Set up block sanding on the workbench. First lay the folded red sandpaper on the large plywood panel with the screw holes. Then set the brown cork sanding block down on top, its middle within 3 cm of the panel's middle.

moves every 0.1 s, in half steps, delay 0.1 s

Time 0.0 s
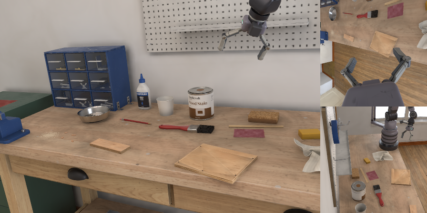C517 R552529457474582551595532497092

hold
R506510513499496496500
R515526532499490490500
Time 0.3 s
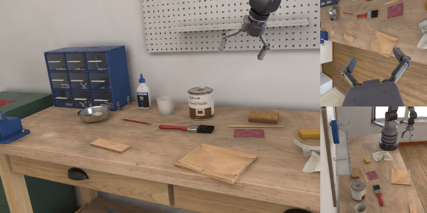C517 R552529457474582551595532497092

R524542551498482486500
R529552563497474481500
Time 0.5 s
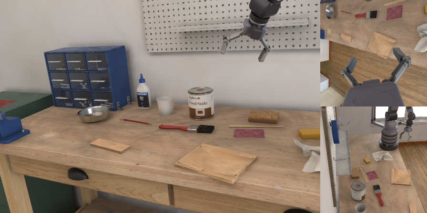C517 R554532462475584549596528502092

R532556568497470481500
R530558567495468483500
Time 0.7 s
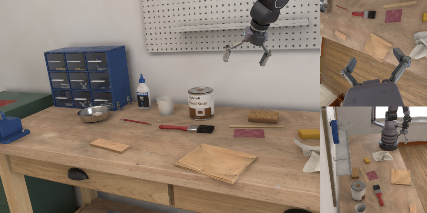C517 R557538469476586545597521511092

R529556563496466487500
R528554561496464490500
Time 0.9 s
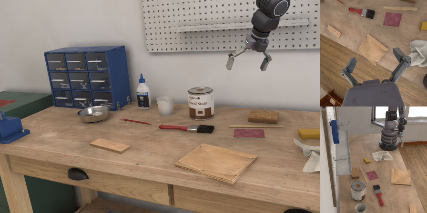C517 R560544476476588541596515522092

R525554558496464493500
R522554558497462494500
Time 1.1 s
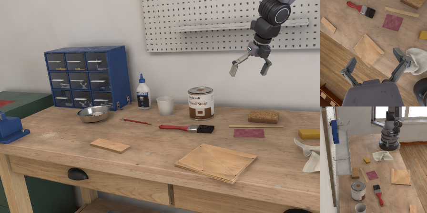C517 R562550482474589537593513535092

R522552555499462496500
R520550552499464499500
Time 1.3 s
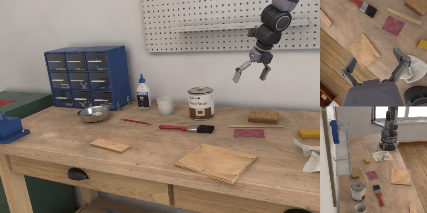C517 R565557489470590531586511550092

R518550551501466501500
R520552552504466504500
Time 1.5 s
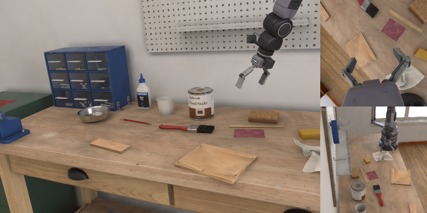C517 R567561493467590528580511558092

R518556553507464507500
R518558553508464509500
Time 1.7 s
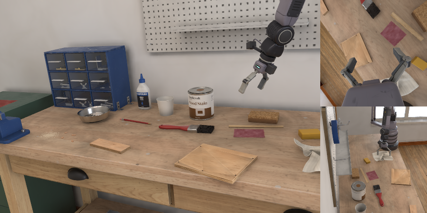C517 R569568500461589524570512571092

R516560550508464509500
R514562549511466509500
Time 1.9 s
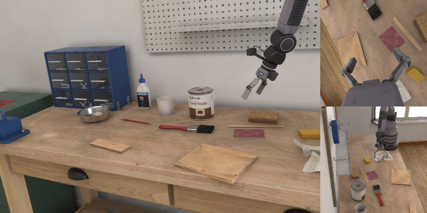C517 R571573504457587522562512577092

R511564549513466512500
R510568547515468514500
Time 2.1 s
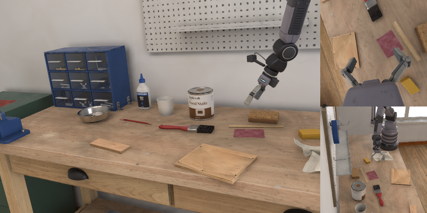C517 R572580509451585520552510585092

R507572544516468512500
R503576543518470514500
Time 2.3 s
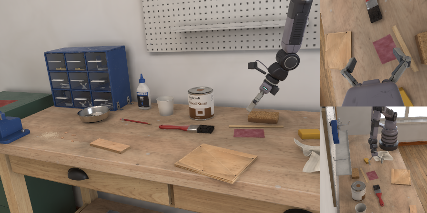C517 R573587514445582518541508591092

R499578538516476512500
R495578531509486508500
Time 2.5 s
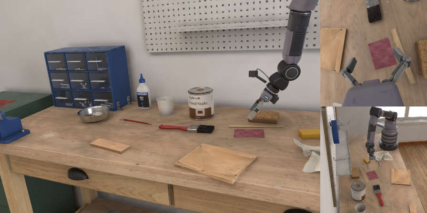C517 R573595519439578517530504595092

R490570522505492503500
R489554512
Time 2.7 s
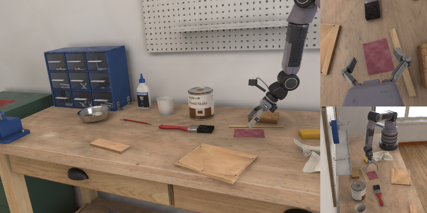C517 R572603522437576516526502597092

R491534505
R497516503500500500500
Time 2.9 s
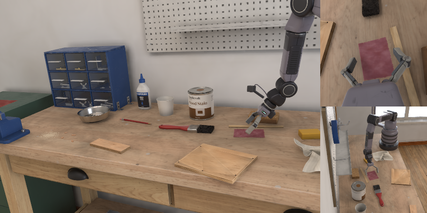C517 R571609523437576516525501597092

hold
R500500500
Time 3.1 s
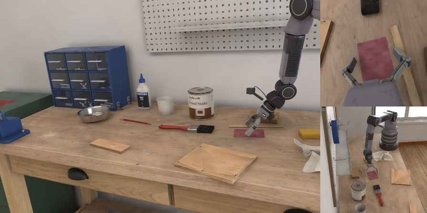C517 R571609523437576516525501597092

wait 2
R502504496
R503506492500502500500
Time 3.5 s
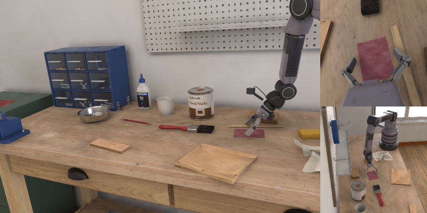C517 R571609523437576516525501597092

R503508495
R501508499
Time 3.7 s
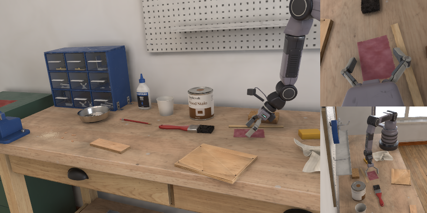C517 R571610522437576516526501597092

R500510500
R500510500
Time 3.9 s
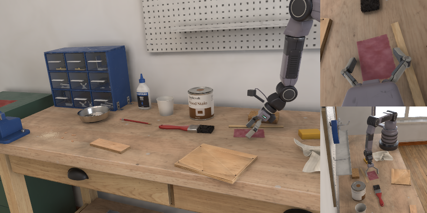C517 R571611522437576516526501597092

R500510500
R500500500
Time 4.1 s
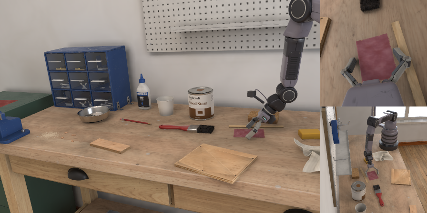C517 R571612522437576516526501597092

hold
hold
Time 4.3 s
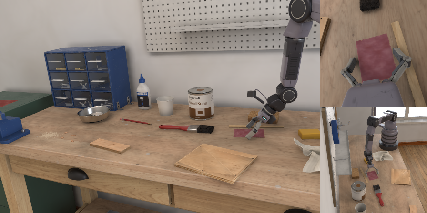C517 R571612522437576517526500597092

hold
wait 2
R500500500500500500466
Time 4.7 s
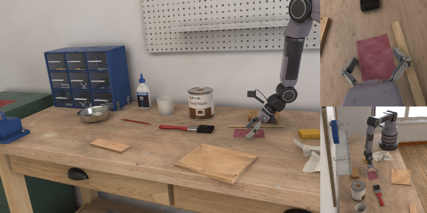C517 R571612522437576516526501597092

hold
hold
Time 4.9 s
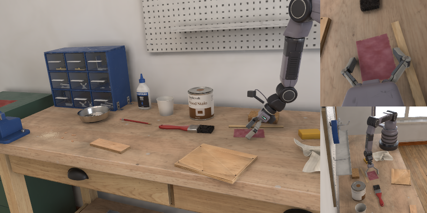C517 R571612522437576517526500597090

hold
hold
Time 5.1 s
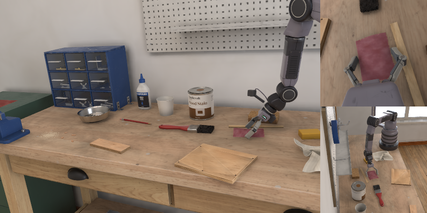C517 R571611523437576518526500596080

hold
R497508494
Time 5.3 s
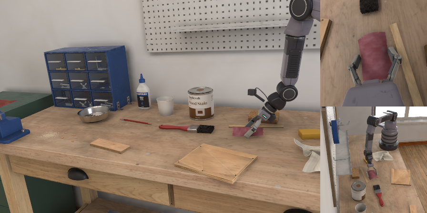C517 R571610523437575518526500596068

R497508494
R497508494
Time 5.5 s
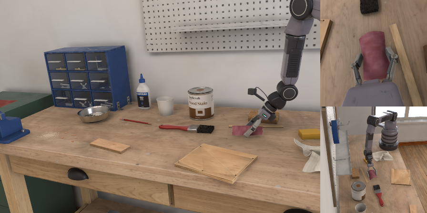C517 R571610523437575518526500597061

R497506494
hold
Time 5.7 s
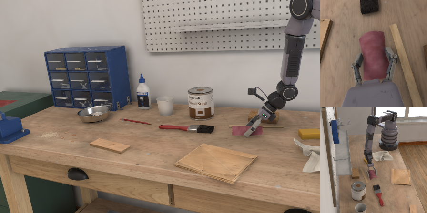C517 R571610523437575517526500597060

hold
R499498499500500500500
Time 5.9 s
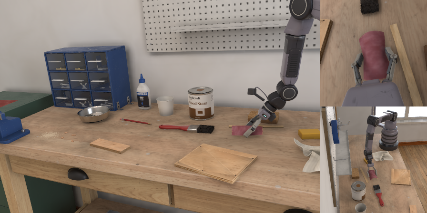C517 R571610522437575517526500597059

R495484494497500500500
R488466487497498500500
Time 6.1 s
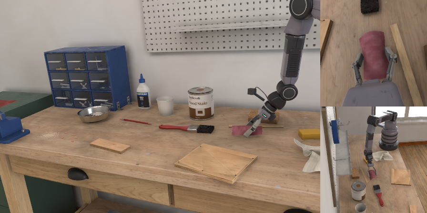C517 R571609522437576518526499596058

R475450469497492500500
R462442451499486501500
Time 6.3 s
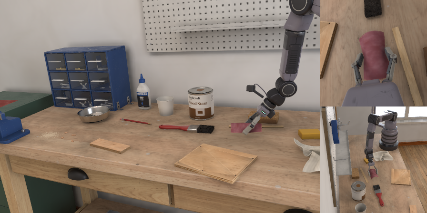C517 R570605520437576516525501597058

R455450441500476500500
R452462438500466500500
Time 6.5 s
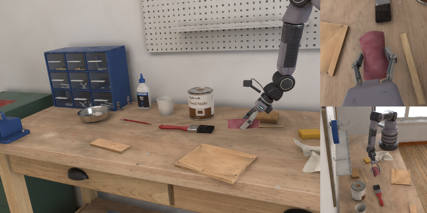C517 R564598513436576510516501599058

R452476438500462500500
R454484439500462500500
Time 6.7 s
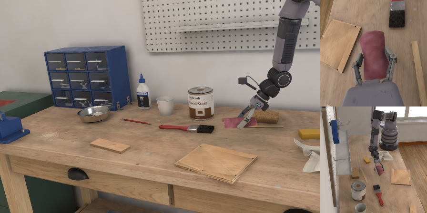C517 R560595508435576503506501600058

R456490442500462500500
R456492442500462500500
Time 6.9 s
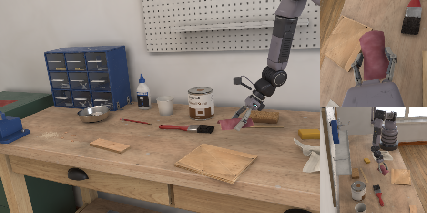C517 R554594500435576493489500599058

R455498441500462503500
R454502439500462503500
